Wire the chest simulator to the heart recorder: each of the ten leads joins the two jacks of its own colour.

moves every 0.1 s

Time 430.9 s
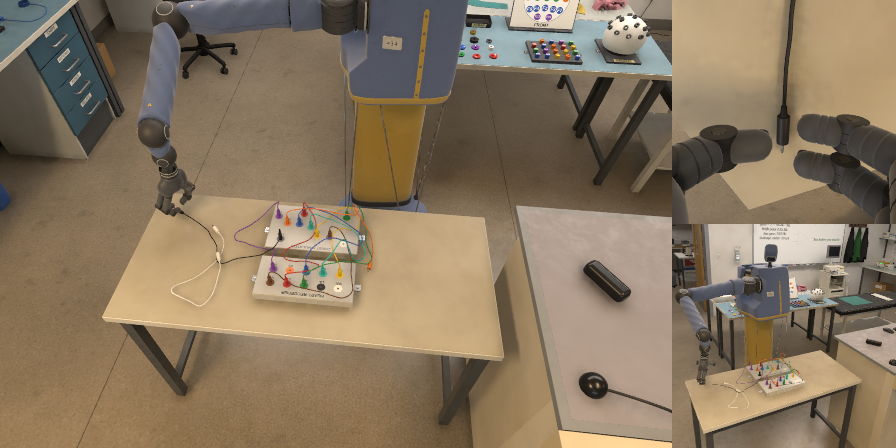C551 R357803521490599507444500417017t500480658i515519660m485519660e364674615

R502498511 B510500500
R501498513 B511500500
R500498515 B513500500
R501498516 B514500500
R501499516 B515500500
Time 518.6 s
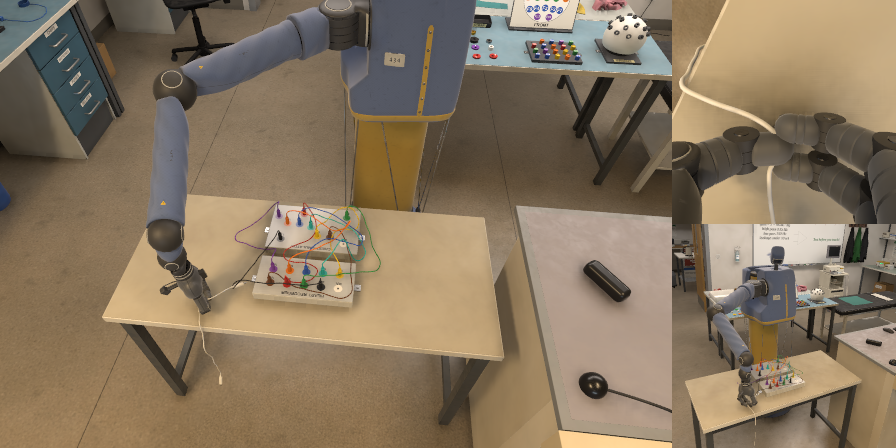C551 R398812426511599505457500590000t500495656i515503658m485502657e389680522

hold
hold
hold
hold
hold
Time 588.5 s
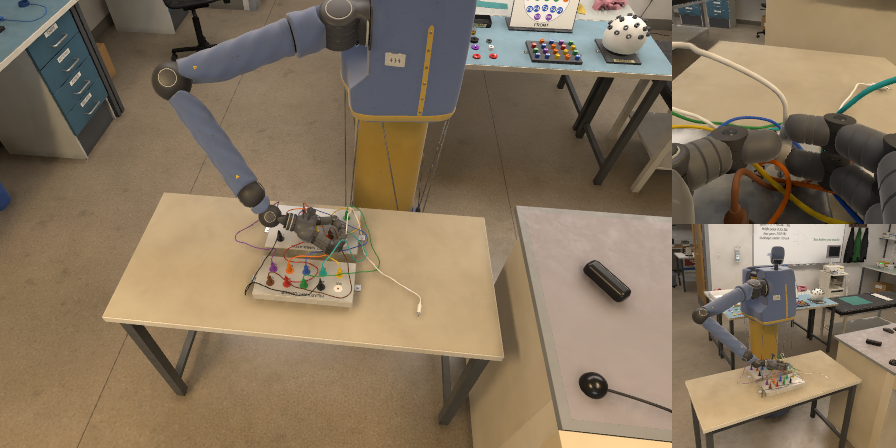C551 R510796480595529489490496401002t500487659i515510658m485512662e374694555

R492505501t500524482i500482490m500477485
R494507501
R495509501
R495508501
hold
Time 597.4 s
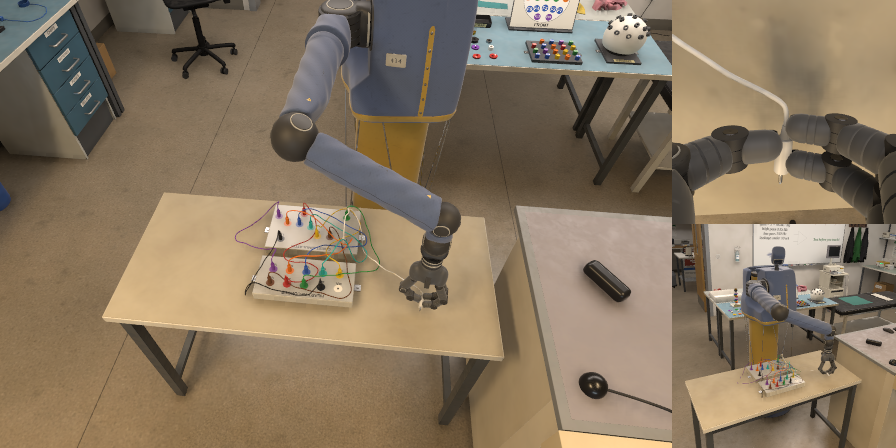C551 R568804424497599488597500476002t500487658i515510659m485512660e477675464

R497467502
R487454504t500518488i500487493m500483491e480472505
R474451506502501498500e469467509
R463453506506506491500t500520486i500485492m500482490e448458518
R456459505512511483500t500523482i500482489m500479487e434454527
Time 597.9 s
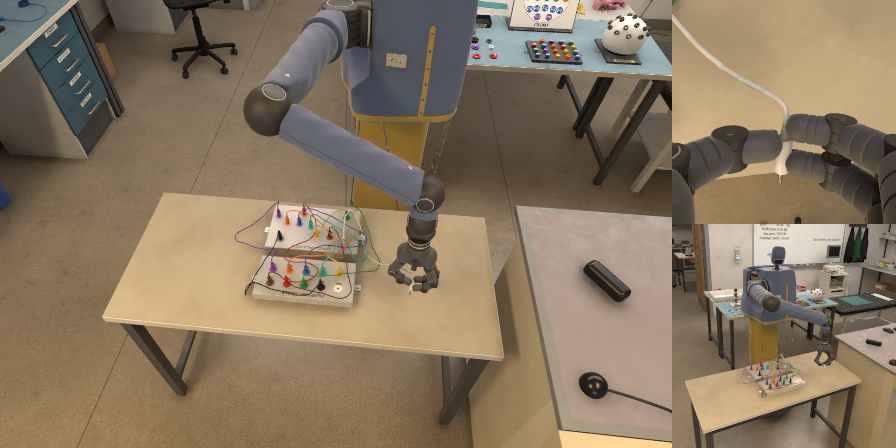C551 R556781426505600493595493471002t500487659i515510659m485512660e462658468

R456471506516513479500e431466532
R460479506518513477500e432493533
R461487506521514476500e431520534
R456494506525516474500e432540536
R451499507530516473500e441551534
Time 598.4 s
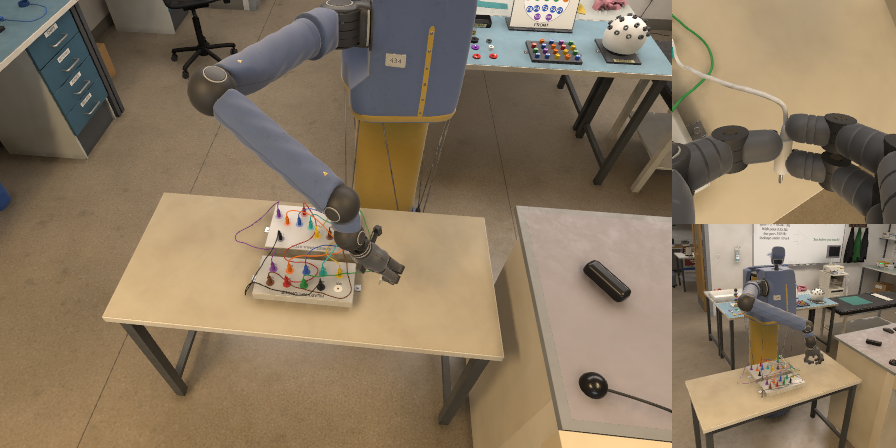C551 R535773430547586522576473441002t500487659i515510659m485512660e427657486

R448502508533515473500e456553529
R450503508534514474500e471551522
R451505508535512475500e486548512
R453513509534509477500e501545501
R460528508527506482500
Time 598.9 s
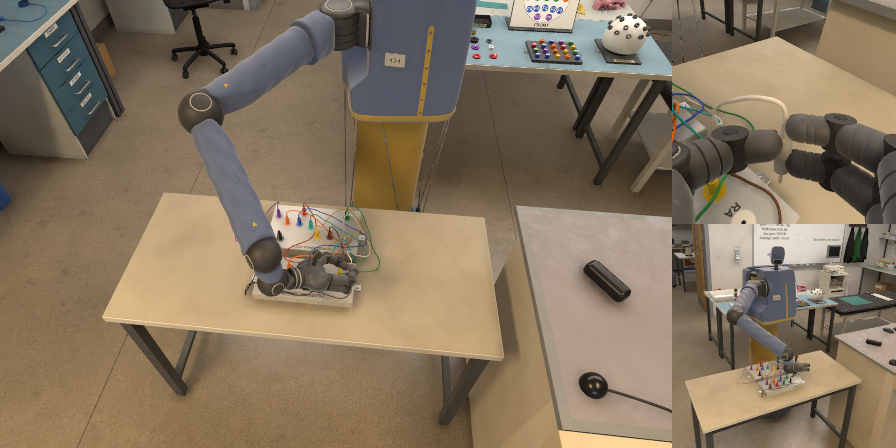C551 R512775433579541544553488416002t500487659i515510659m485512660e412681496

R471538506518503489500
R485539504509501494500
R497529502503500498500
R501516503t500523483
R501504502t500521485i500484491m500481489
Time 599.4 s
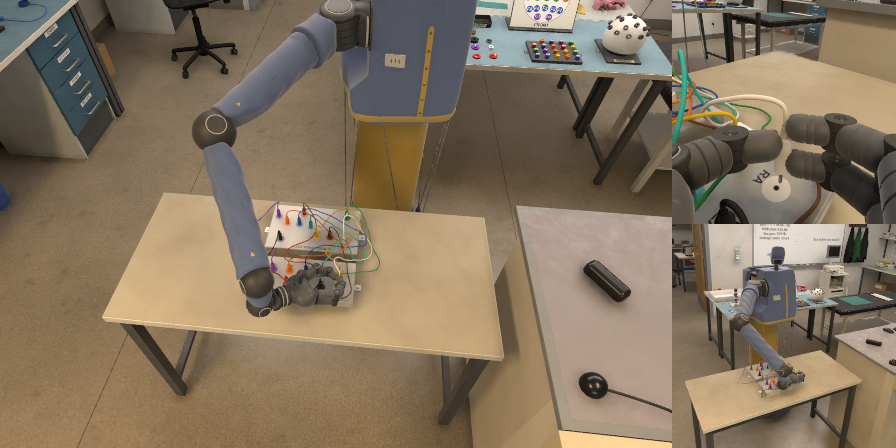C551 R504791435584525548550497413002t500487659i515510659m485512660e419693492

Rt500518488i500487493m500483491
Rt500517488m500484491
hold
hold
R502498501
hold
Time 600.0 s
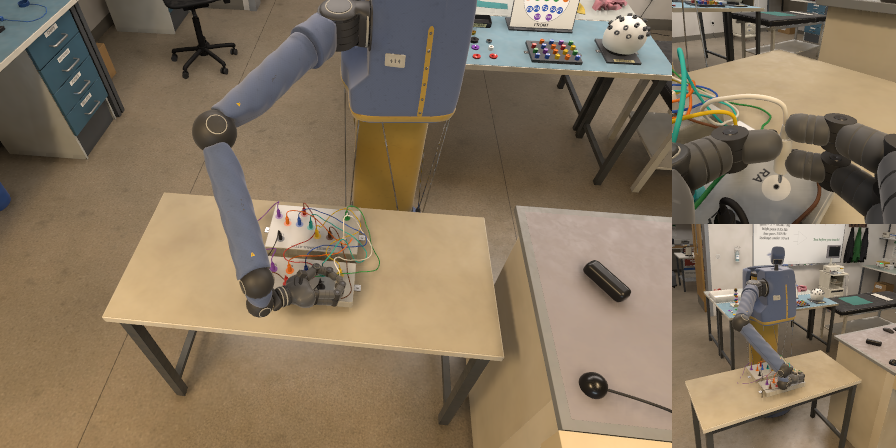C551 R504791435584525548550497413002t500487659i515510659m485512661e419693492

R502498501
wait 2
R502504503
R503508505
R503508505
R503504503499500500500
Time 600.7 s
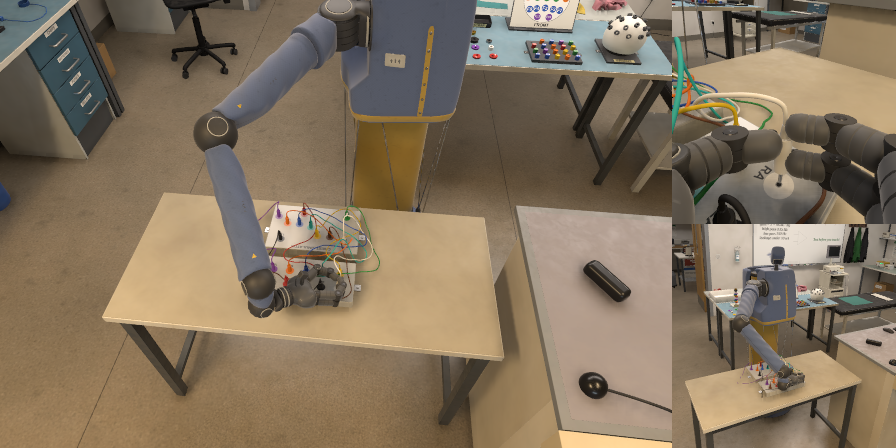C551 R505794436584525548550497413002t500487659i515510659m485512661e420695492

R503501501
hold
R501499501500500500500
hold
hold
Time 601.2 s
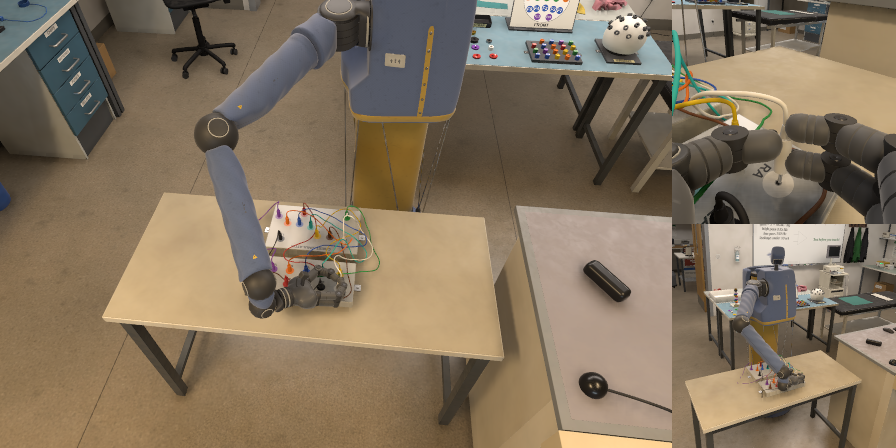C551 R505795436584525548550497413002t500487659i515510659m485512661e420695492

R502498502
R502499503
R502500503
R502501502
R501503501
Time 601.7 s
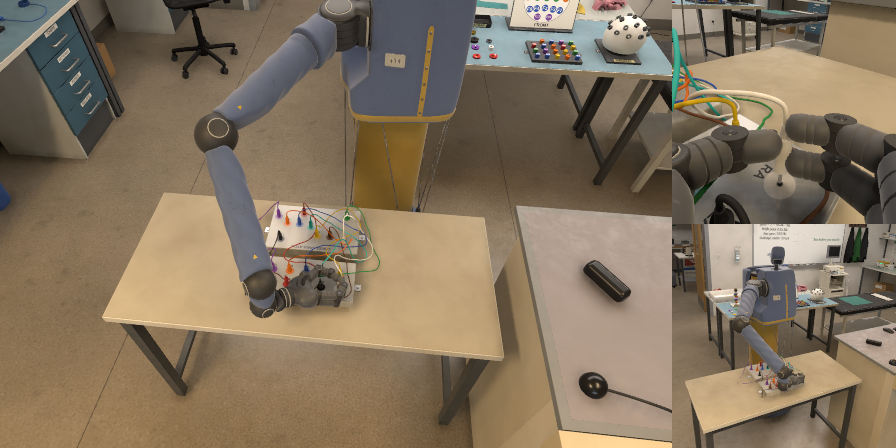C551 R506795436584525548550497413002t500487659i515510659m485512661e420696492

R500504501
hold
Rt500519487m500483490
Rt500521485i500485491m500481489
Rt500523484i500483490m500479488
Rt500524482i500482489m500479487
R498500500499500501500m500478487
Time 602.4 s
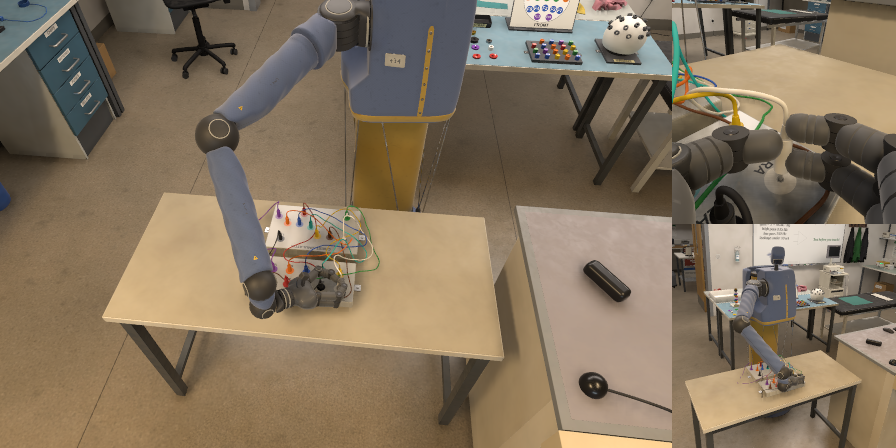C551 R505796436584525548550497413002t500487659i515510659m485512661e420696492

R496501498498500503500
R494501497498500505500
R492502497498500505500
R493504497
R495507498t500526480i500481489m500477484
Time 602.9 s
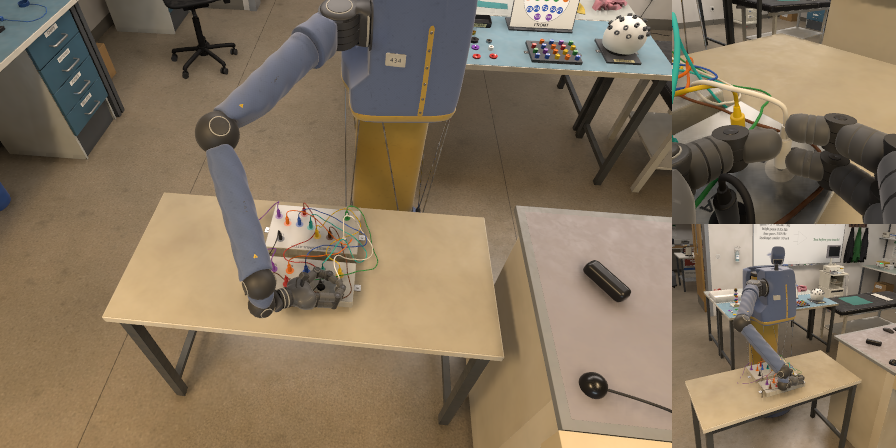C551 R504797435583530547550497414002t500487660i515510659m485512663e421694491

R497506499
R497507500
hold
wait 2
R500501500t500524481i500483490m500479485
R502499501t500512490i500492496m500489491
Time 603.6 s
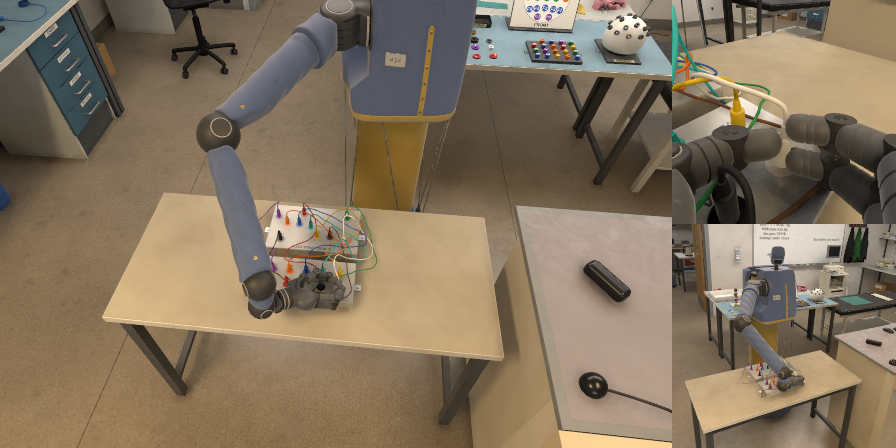C551 R504798435583531547550497414002t500487661i515510659m485512663e421695491

R502498501t500498497i500504500m500502495
Rt500493499i500508501m500506497
Rt500493499i500510502m500507498
R501497501499500500500t500493499
R498496500i500503501m500502500
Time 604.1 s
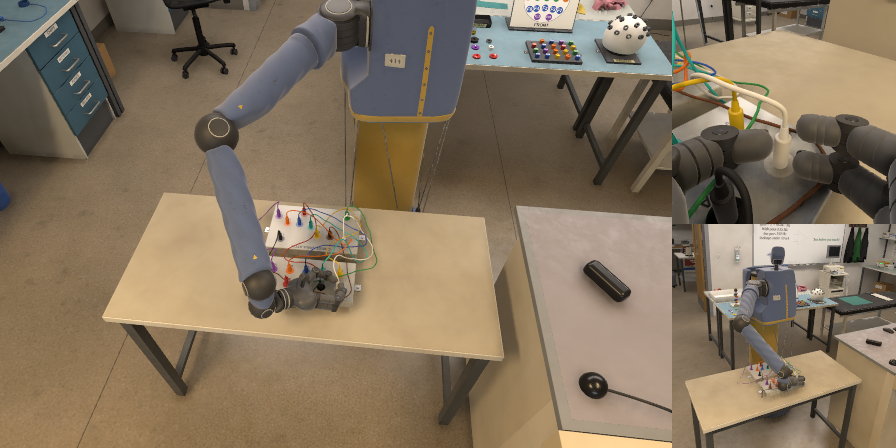C551 R504798435583531547550497413015t500480659i515518660m485518660e420695491

R495494498
R493488496t500499500i500499500
R493481496
R495468498499500501500t500500501
R499454500498500503500t500501501
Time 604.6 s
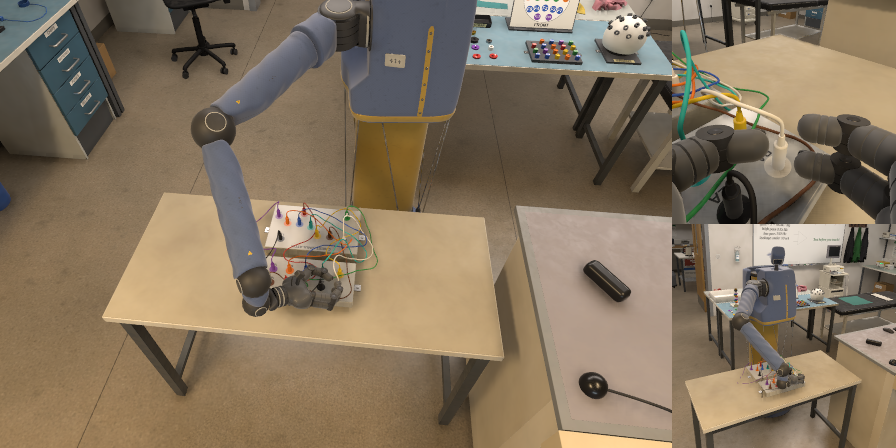C551 R501791433583532546550497413019t500477658i515519660m485519660e418689492

R504441501495500509500t500502500
R511435501491499517500t500502500e480448514
R527441500488499524500e488445509
R542454500486500527500e500450500
R534473500489500519500e507471496
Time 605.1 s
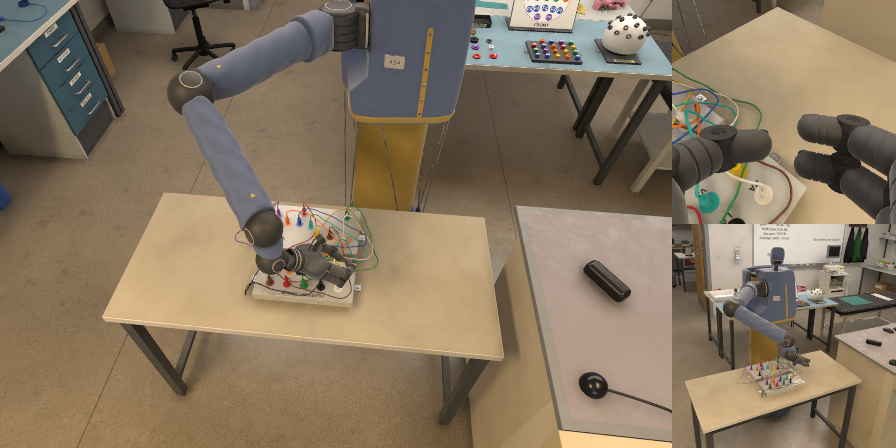C551 R510763433567564538551498414017t500480658i515519660m485519660e409665499

R515486499e506485496
R501501500499500501500e504500498
R499499500500500500500e502502498
hold
hold
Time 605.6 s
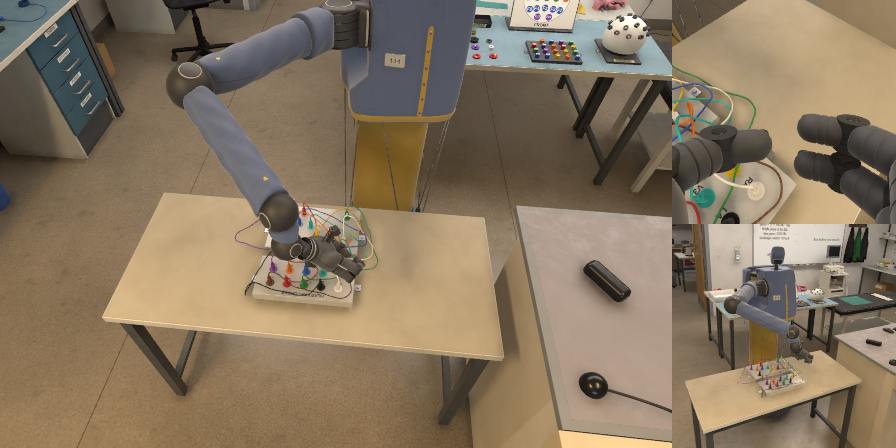C551 R513761432562570535551497414017t500480658i515519660m485519660e410662498

hold
hold
R530496500493500513500t500493500i500507500m500507500
R559493499487500525500t500484502i500516500m500516500e539472470
R574490499485499526500t500482507i500523513m500523513e556466461
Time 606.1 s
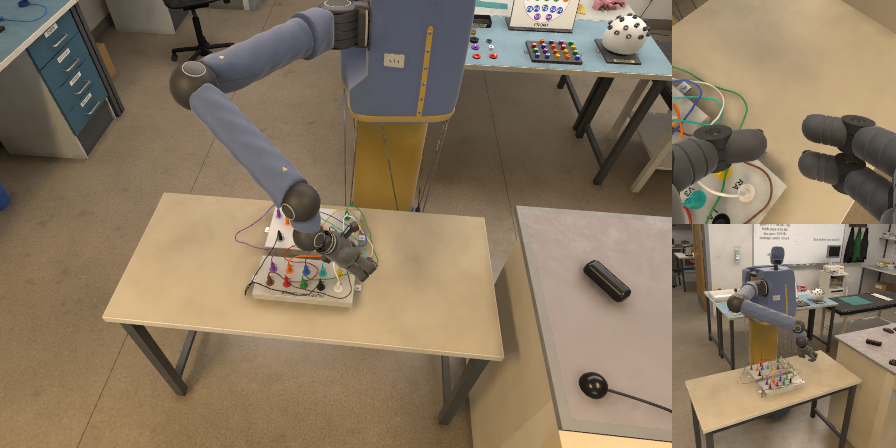C551 R525760432549582528552499414030t500473659i515525660m485525660e417656492

R568493498488500520500t500478517i500522517m500522517e557473464
R554495499493500511500t500480515i500515513m500515513e545487473
R539496499497500504500i500511506m500511506e531496482
R520498500499500501500m500506503
Rt500498500
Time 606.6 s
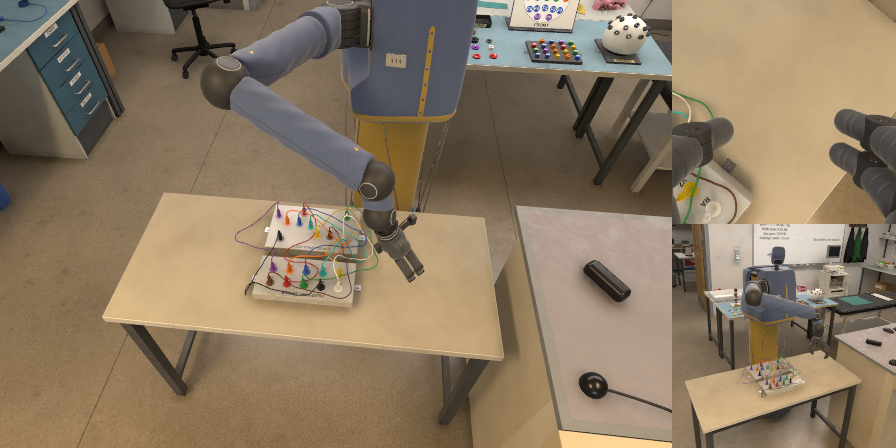C551 R549759430532593518552499415083t500446677i515551677m485551677e438648480

R502498501
hold
hold
hold
R496500507496490498500t500509497i500491496m500492497
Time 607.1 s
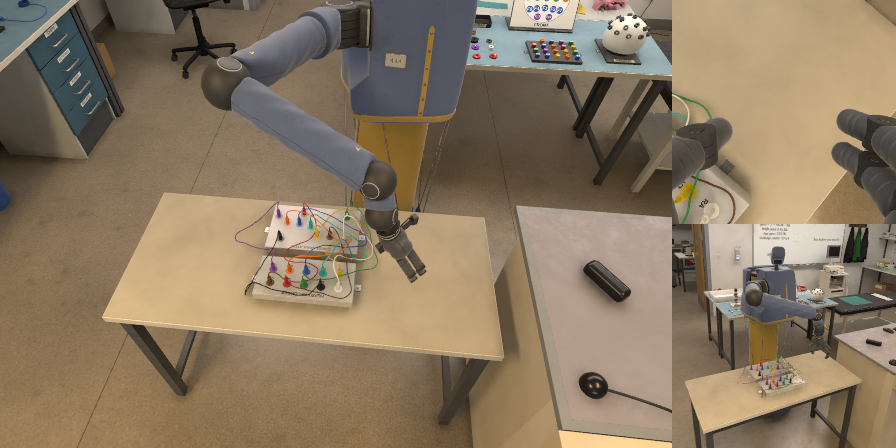C551 R549758430532593518552499415084t500446676i515552678m485553678e438648480

R491502513491479497500t500512491i500488490m500488491
R486504519487469496500t500512489i500487487m500488489
R484504523485462495500t500513486i500487487m500487486e484489512
R483505525485459495500t500510490i500488492m500489490e484487513
R483505525484457495500t500507494i500490496m500490494e483488514
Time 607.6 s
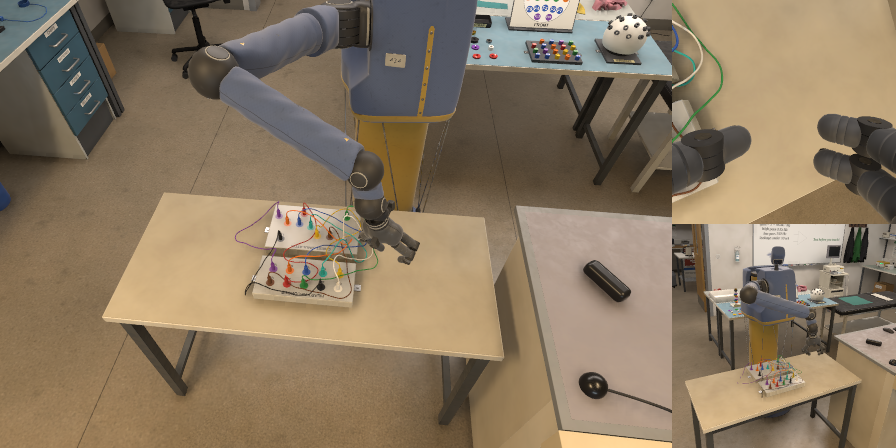C551 R542761440530594515588478459044t500466661i515532662m485533662e430643486

R482506525484456495500t500503498i500491499m500491498e484490514
R481505524484456496500t500502499i500494499m500488499e482490515
R482505525485456497500t500503500i500494500m500494500e484491514
R482505525485456497500t500506501i500495500m500495500e485491514
R482505525485456497500i500496500m500497500e485491515
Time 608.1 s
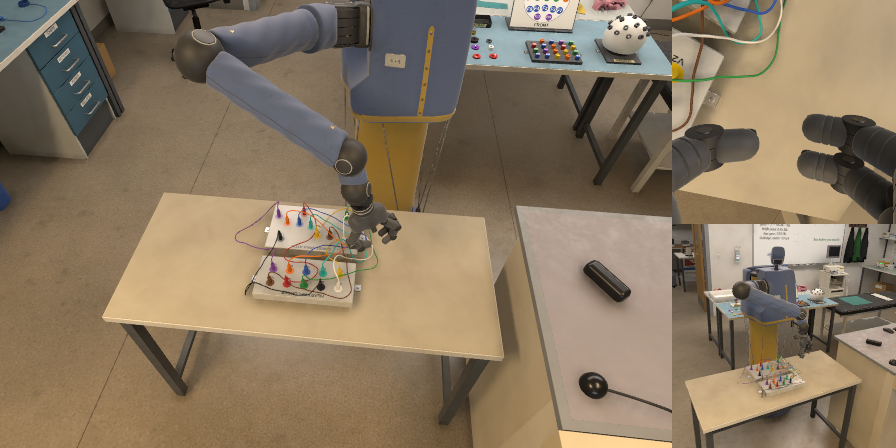C551 R532764451528595511589470534029t500470658i515522660m485521660e421637494

R482505525485456497500t500505500e485493515
R482507526486456498500t500504500e486495514
R482508525486456499500t500505500i500499500e485496514
R482511525486455499500t500501499i500498499m500499499e486499513
R481516526486456499500t500505497i500495498m500496498e485503513
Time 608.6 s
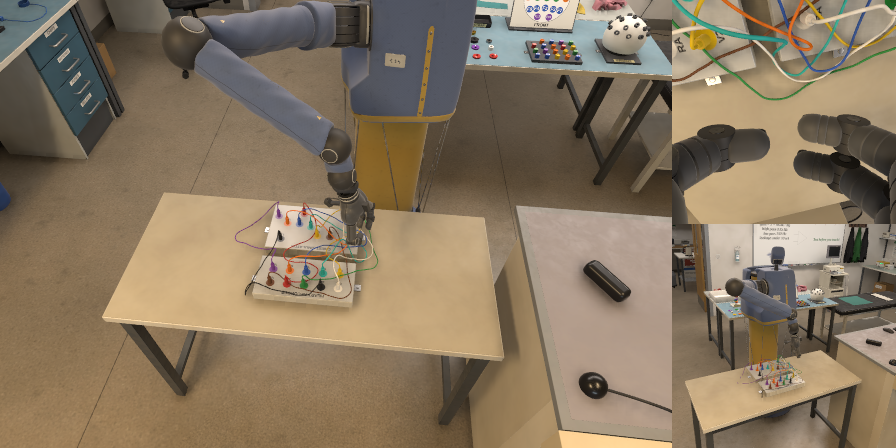C551 R521769465525597506525487596018t500478659i515519660m485518660e413634502

R482529526489463500500t500502500i500499500m500501500e486512508
R484540523492473500500i500501501m500501501
R490542514496485500500m500502501e486539501
R497534505498495500500e487546500
R500520501i500501500e492532500
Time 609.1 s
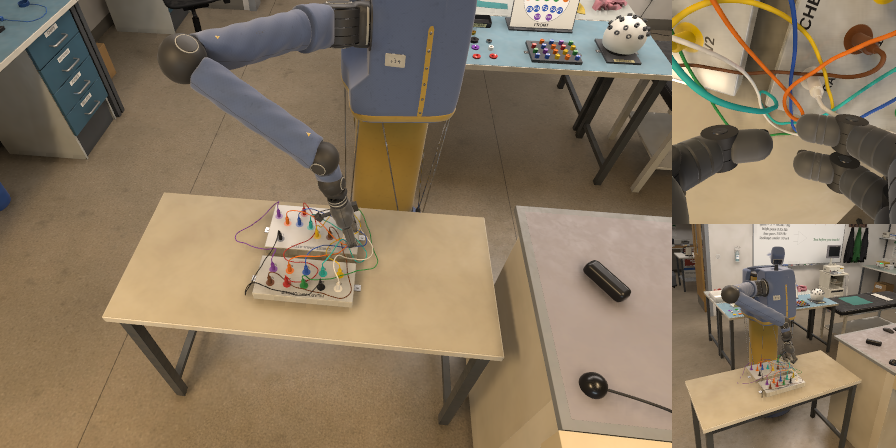C551 R514788474524597504483500599016t500480659i515518660m485518660e407648503

Re496512501
hold
hold
hold
R501504500e496510502
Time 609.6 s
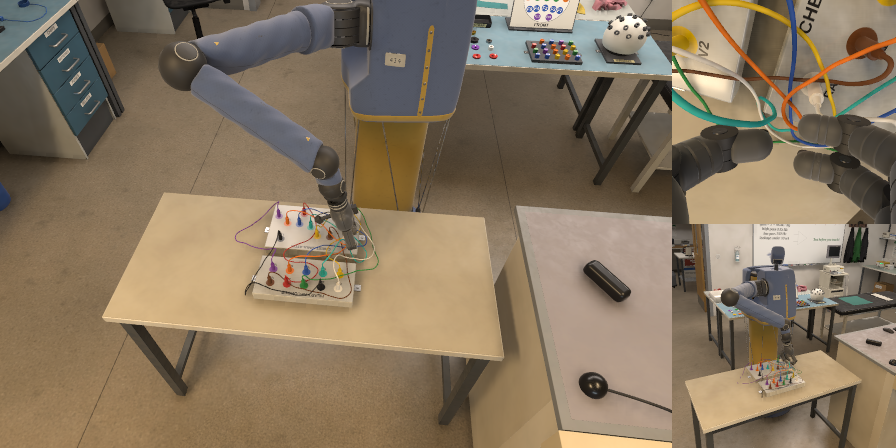C551 R514790474524597504484500599016t500480659i515519660m485518660e407650503

R501509501i500499500e495518502
R501510501e495520502
R501509501e494518503
R501508501i500503504
R500507501
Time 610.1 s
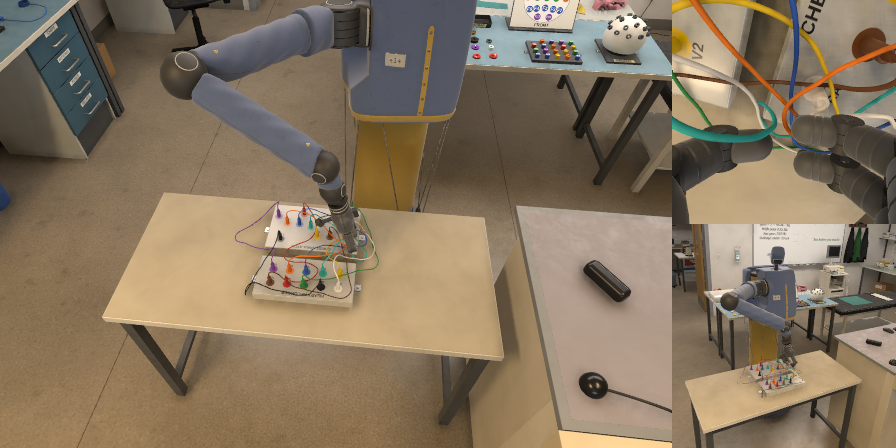C551 R515793474524597504484499599014t500480659i515514657m485518660e406657503

Ri500506505
Ri500506504
Ri500507504
Ri500508504
hold
R500502502i500508504
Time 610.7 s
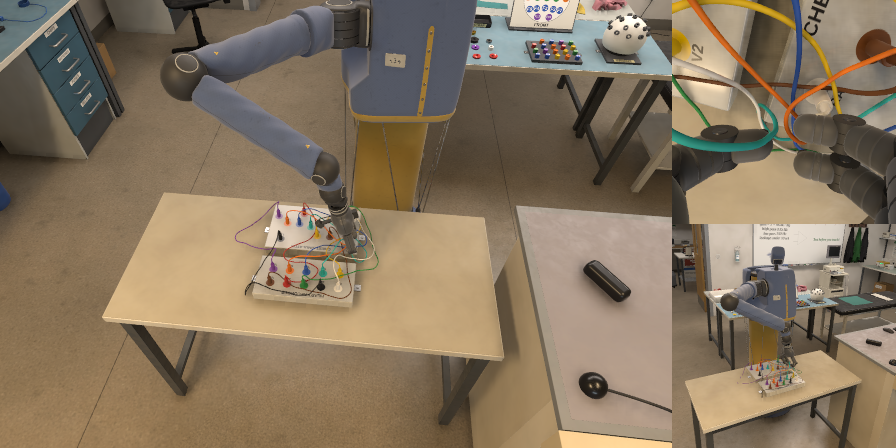C551 R514794473524597504484500599015t500480659i515516659m485518660e405658503

R500504502i500509504
R500505502
R499505503i500509504
R499505503
hold
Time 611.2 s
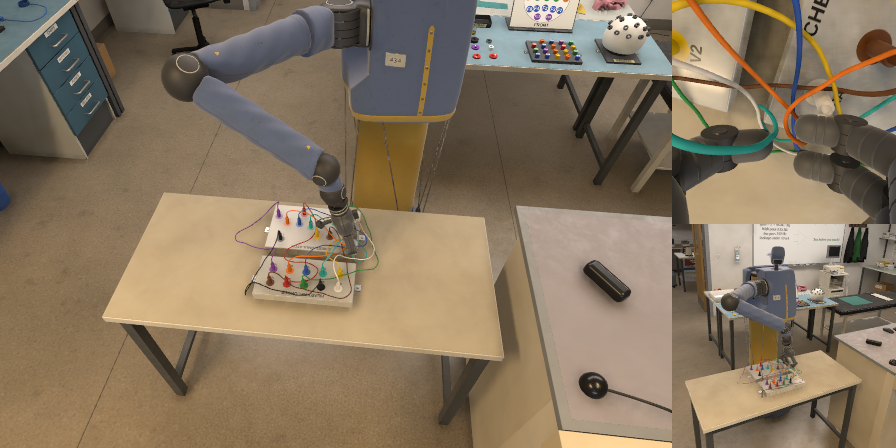C551 R515795473523597504484499599015t500480659i515517658m485518660e406658502

Ri500510506
hold
R499506503e494511505
R499507503i500511507e493516506
hold
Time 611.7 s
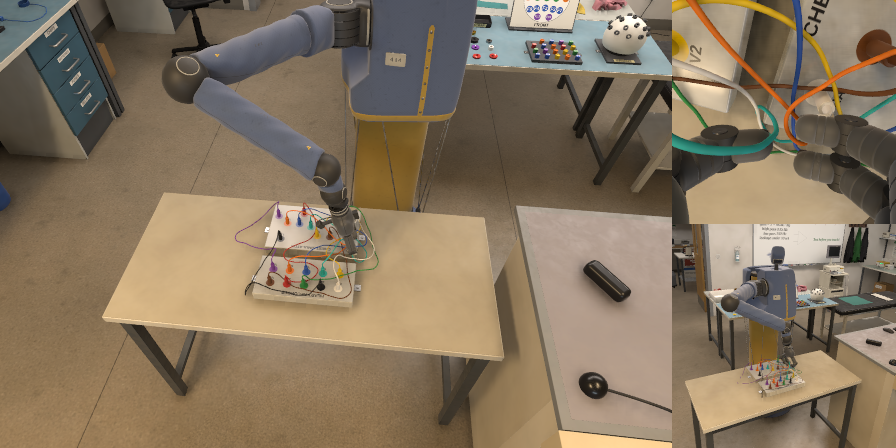C551 R515795473523597505484499599015t500480659i515517658m485518660e406660502

R499507503i500512507
hold
Ri500512508
R499507503i500512508
R499507502
R500507501i500513508
R501507503
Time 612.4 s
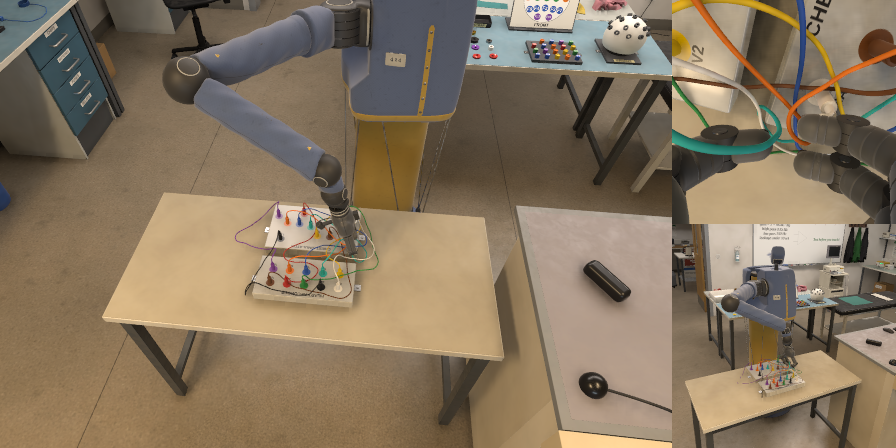C551 R515795473522597505484498599016t500480659i515519660m485518660e406660502

R501507505i500512508
R499507506
R497506506i500511507
R496507504
R495507503
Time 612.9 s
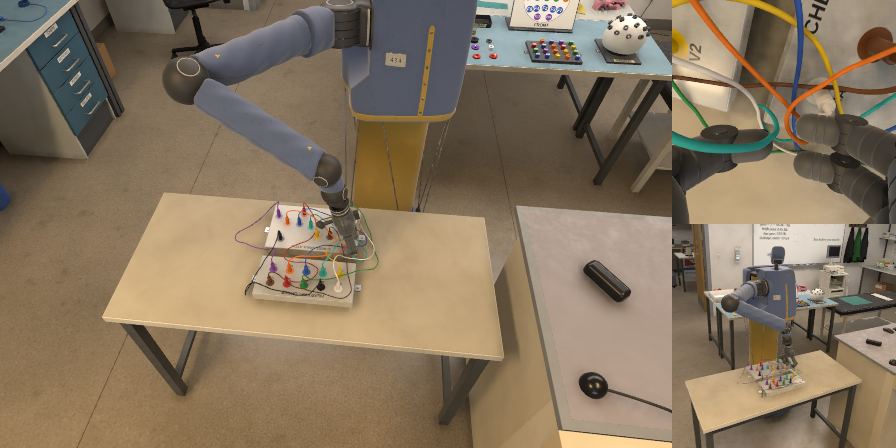C551 R515795473523597505484499599016t500480659i515518660m485518660e406660502

hold
hold
R497506503i500513507
R498504503
R498497503i500513506
R498489504
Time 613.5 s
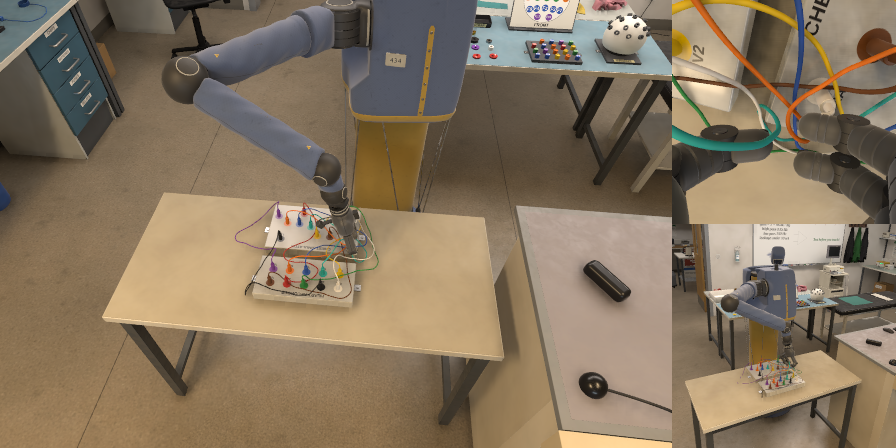C551 R514794473523597505484499599017t500480659i515521663m485518660e405660503

R499483504
R499478504i500509502
R499473503e494485509
R501468502i500498498e496482508
R502467501i500491495e495483508
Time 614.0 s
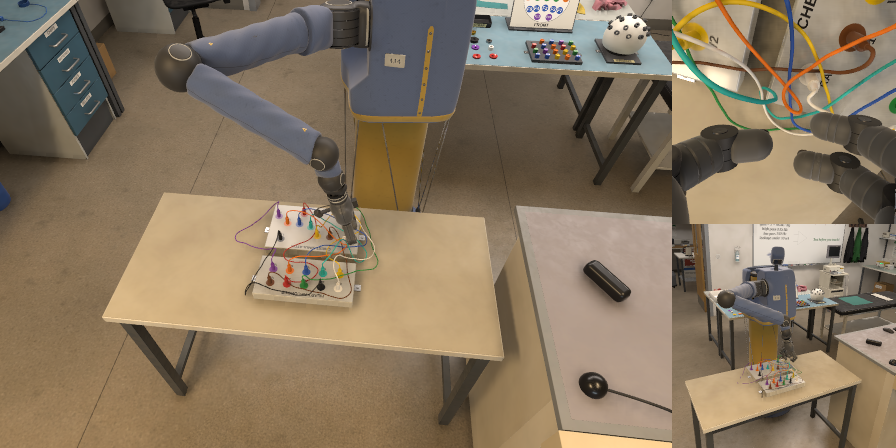C551 R514781474524597504484500599020t500480659i515527665m485519660e402654507

R501470500i500491495e497486507
R501482500i500494497
R501493501
hold
hold
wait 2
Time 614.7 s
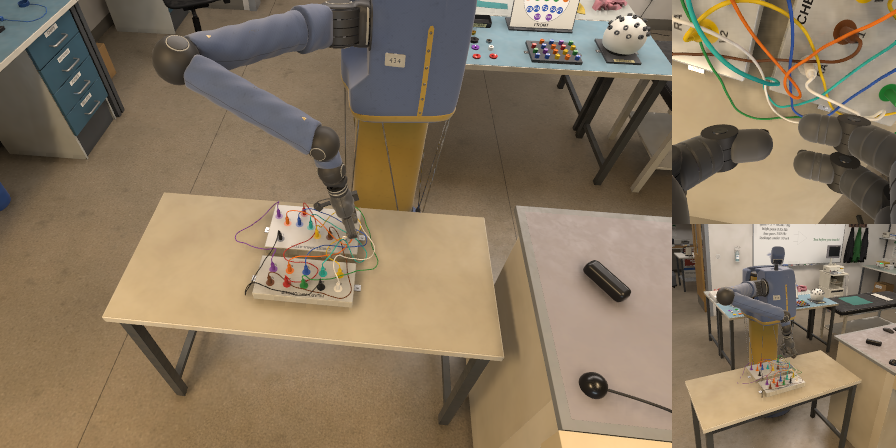C551 R514775474524597504484500599017t500480659i515519661m485519660e402649508

R501481501
R502463500
R503447500500500501500e498470511
R508444500500500502500
R523452495500500504500
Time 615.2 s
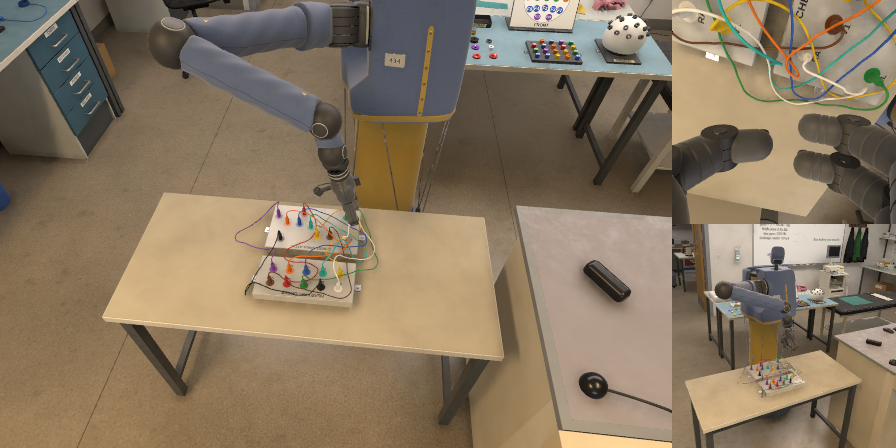C551 R515756473523597503484501599017t500480659i515519661m485519660e401638512

R536467491500499504500
R529483492500499503500
R512494497
hold
hold
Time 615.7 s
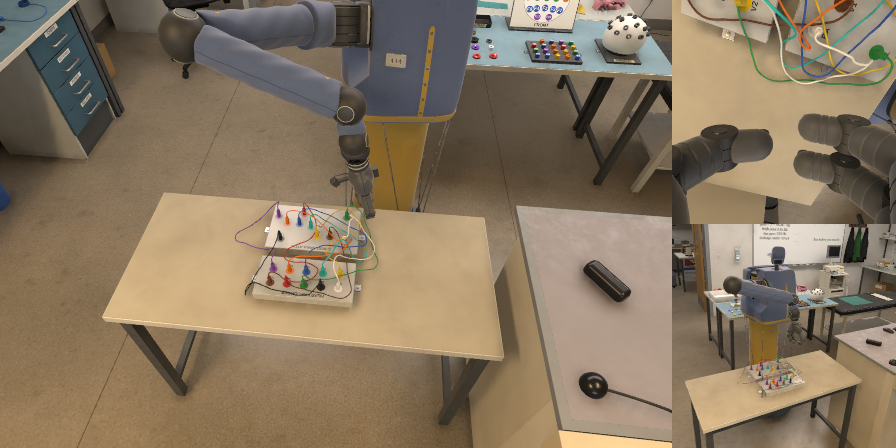C551 R524747470519598503483500599017t500480659i515519661m485519660e411631504

hold
R526507494500500502500t500495500i500504500m500505500e524498478
R549515487500500503500t500487500i500512499m500513500e550499458
R558520485499500504500t500482504i500520507m500521508e557502454
R551520487499500503500t500481514i500525518m500525518e549507463
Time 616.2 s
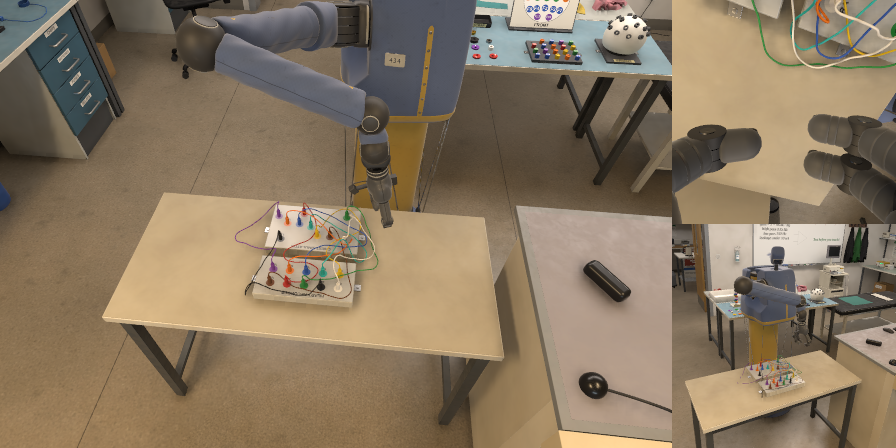C551 R537752467516599504483499599032t500472659i515526660m485526661e429631491

R540515491t500478516i500521515m500521515
R529511493i500513509m500513509
R516505497i500506502m500506502
R507501500
hold
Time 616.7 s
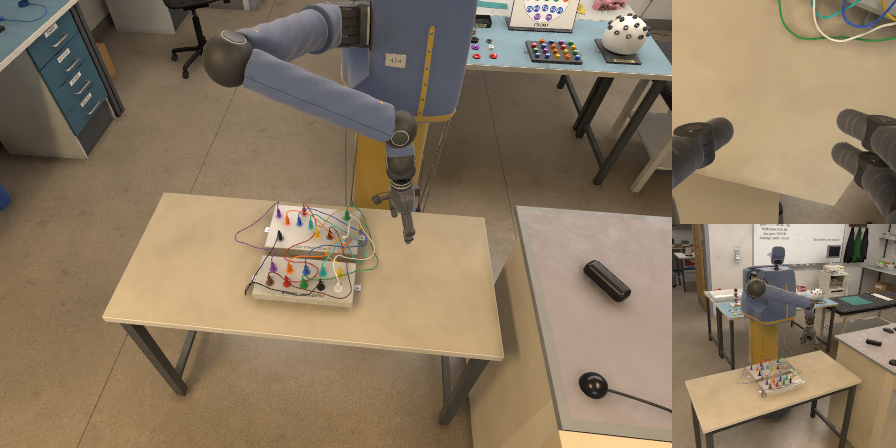C551 R552758463514599503483500599084t500446677i515552678m485553678e442634482

Rt500499500
R499499500500502500500t500503500i500496500m500495500
R490501498503509497500t500511493i500488491m500488491
R479502495506519494500t500512490i500488490m500488490
R466504492511528491500t500511487i500487484m500487484e446526527
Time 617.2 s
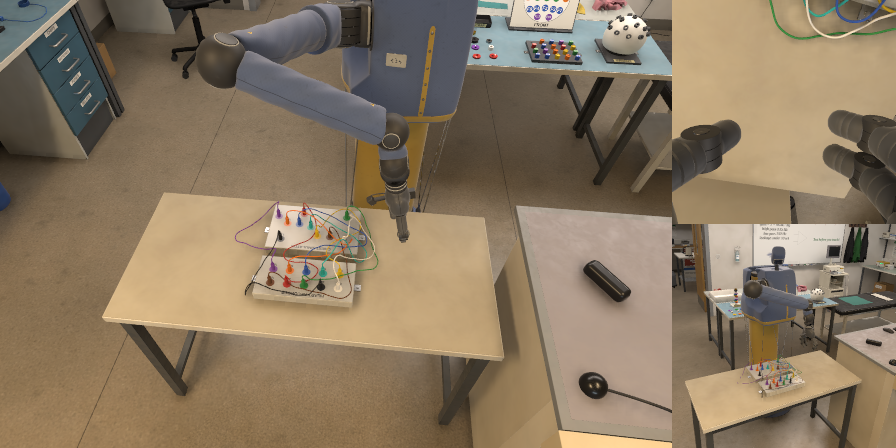C551 R549759462519598505497496600063t500456671i515542671m485542671e434637485

R459505490514534490500t500512488i500488489m500488489e440530534
R456505488517537490500i500489493m500489493e440534538
R455506488520538491500i500490498m500490498e445535539
R455506487522537491500t500503499i500488500m500488500e454532538
R455506488524536492500t500503500i500495500m500495500
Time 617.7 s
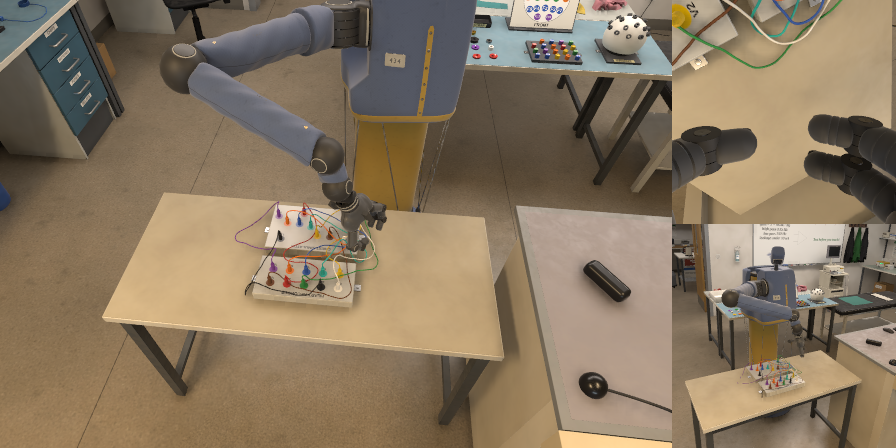C551 R526762455542589516554461575034t500469658i515525660m485525660e405653504

R454506488526535493500t500506500i500495500m500495500
R454507488528533494500t500506500i500497500m500497500
R455507488529532495500
R455507489531531496500t500504500i500498500e486521518
R455506489532529497500t500504500
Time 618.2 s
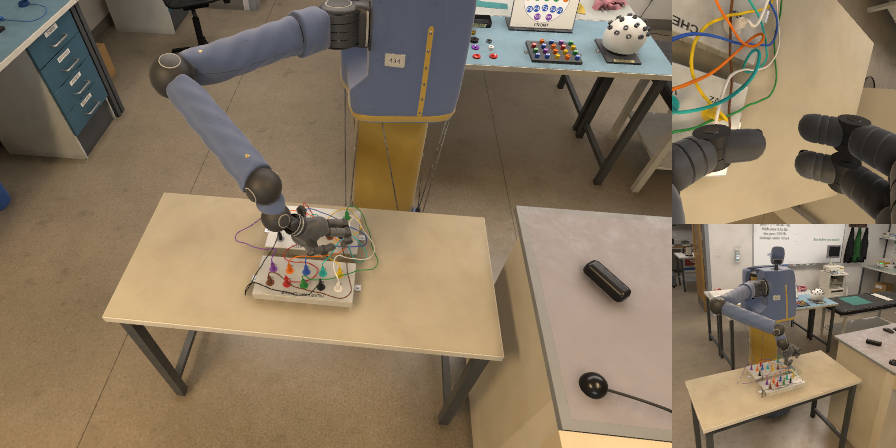C551 R502765449564573526575434503021t500476659i515519660m485519660e391667518

R455506488534527498500t500504500
R456506488535525498500t500502499i500497499m500497499
R456508489537524499500t500502500i500499500m500499500
R456510489538522500500t500501500i500501500e514513480
R458511490538519500500i500501500m500501500
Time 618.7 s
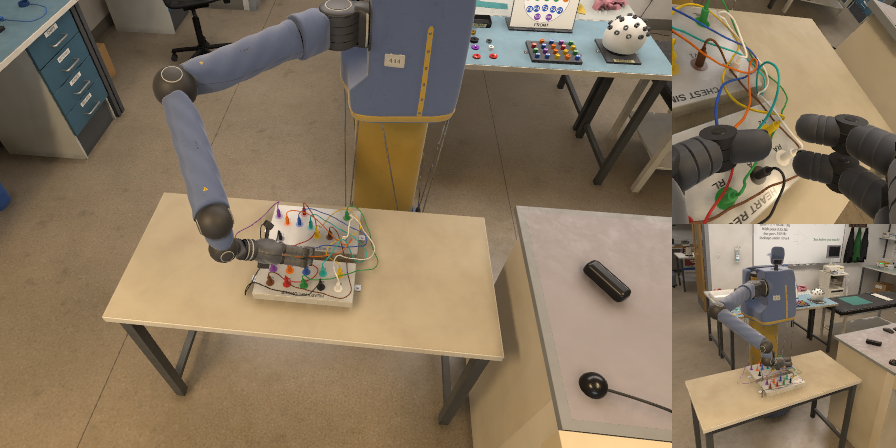C551 R477769442580550534557455431016t500480658i515518660m485518660e392676518

R466512492531514500500
R476515494525509500500
R481515495521507501500e543493452
R483517495518506501500e541492457
R488530498513504501500e531505469
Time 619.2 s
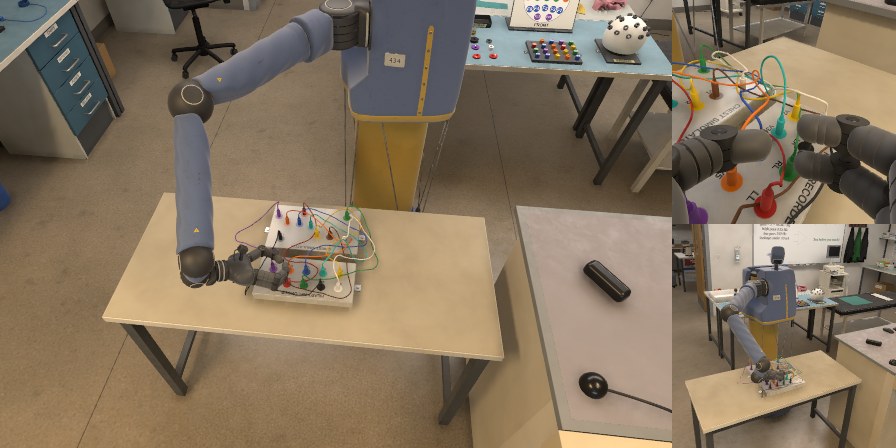C551 R462777437587533536541494409016t500480659i515518660m485519660e407677501

R495541501507501501500e527521477
R499539503
R502529502
R503514502
hold
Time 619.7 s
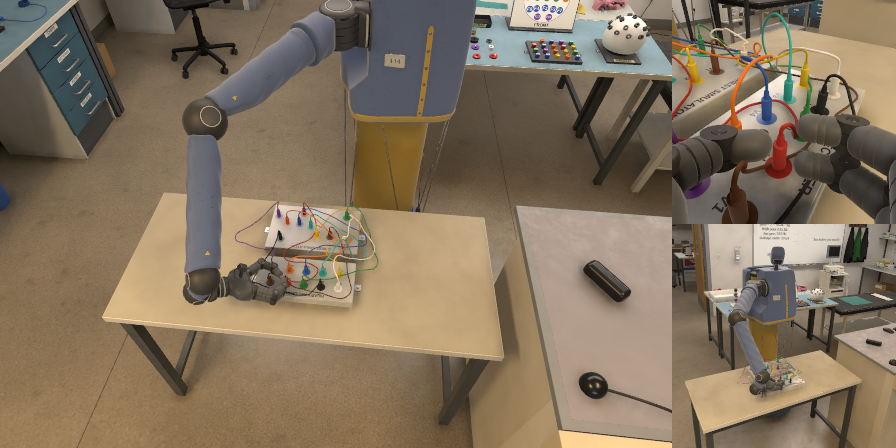C551 R461794437587531538540500408016t500480659i515518660m485519660e414686495

hold
hold
R502500501
R505507503
R509512505
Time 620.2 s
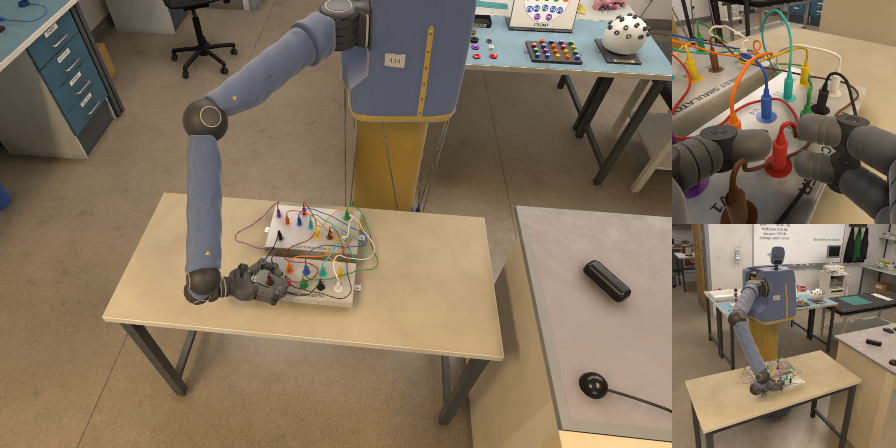C551 R461795438587532538540500408016t500480659i515518660m485519660e414687495

R510511505
R508506504
R505501503
R503499503
hold
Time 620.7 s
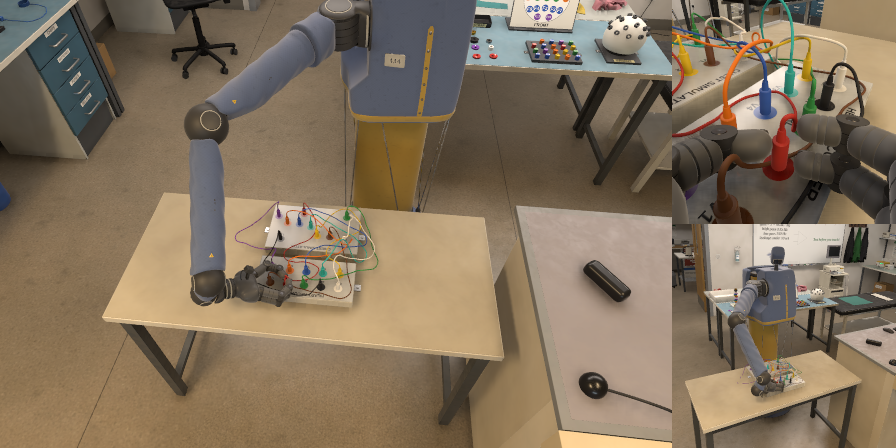C551 R464799439587532538540500408016t500480659i515518660m485519660e414690496

hold
hold
R502501501
R502503501
hold
R501501502
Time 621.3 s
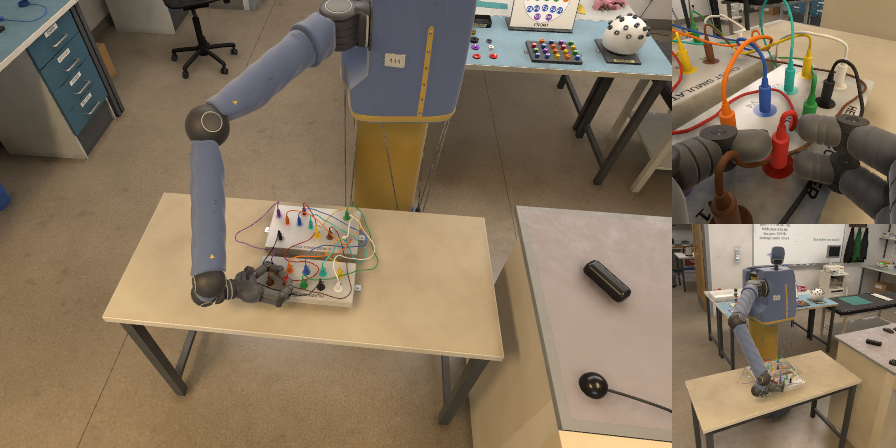C551 R464800439587532538540500408016t500480659i515518660m485518659e414691496

Rm500501501
hold
Rt500504500i500496500m500497501
Rt500505500i500495500m500496500
Rt500499500m500495500
Rt500499500i500495500m500499500
Rt500499499i500495500
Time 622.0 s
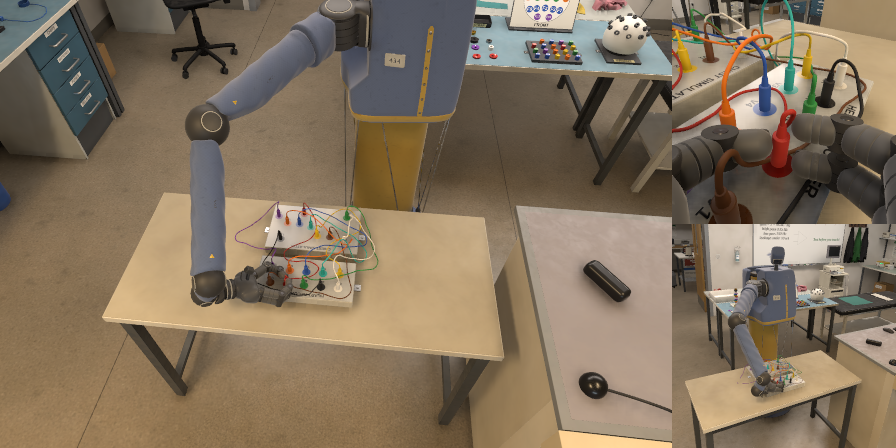C551 R464800439587532538540499408013t500480659i515515660m485517660e414691496

Ri500495500m500501500
Ri500494500
Ri500494499
Ri500494499
Rt500510496i500493495m500493497
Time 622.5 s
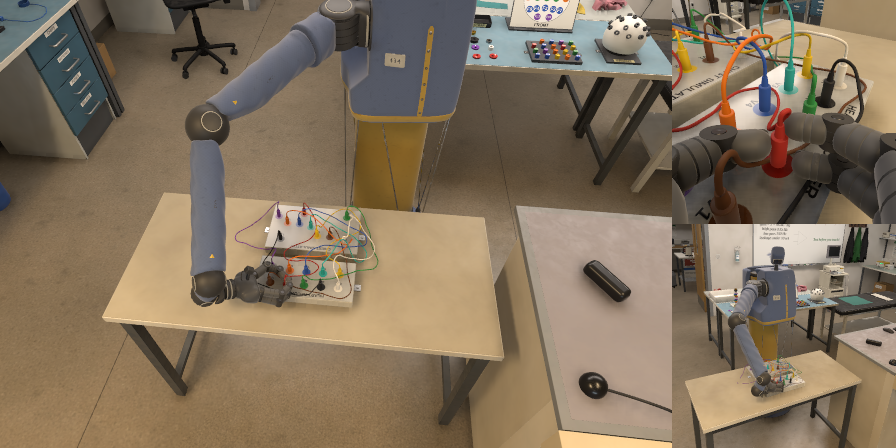C551 R464800439587532538540499408011t500479659i515509661m485517660e414691496

Rt500519490i500486491m500486493
Rt500525484i500481486m500480489
Ri500480487
Rt500523485m500484492
Ri500479487
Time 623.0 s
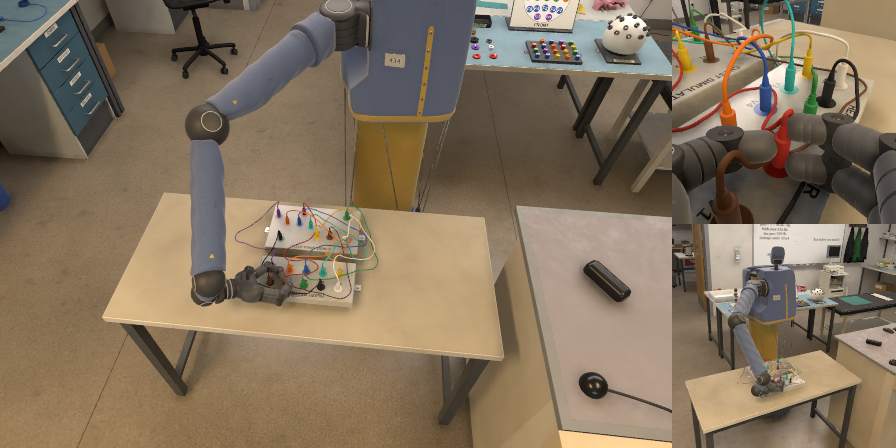C551 R464800439587532538540499408004t500484658i515509661m485512658e414691496

hold
Rt500523485i500478486m500483491
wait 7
R502498502
R502497502
R502495502
